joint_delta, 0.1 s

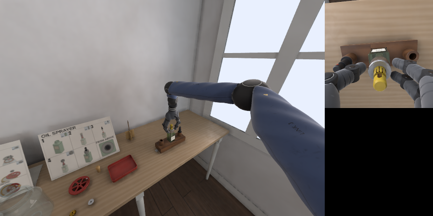R joints 102 -3 -106 65 -80 17 24, 865 184 162, 0 0 -100, -69 73 0, 53, tips 0 -38 177, 15 37 178, -15 37 178. Torso joints 719. Base. Camera 146 27 716, 85 28 -44, 31 -95 0

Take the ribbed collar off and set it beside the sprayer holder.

R494502511500491490727501t500500500i500500500m500499500 B500500500
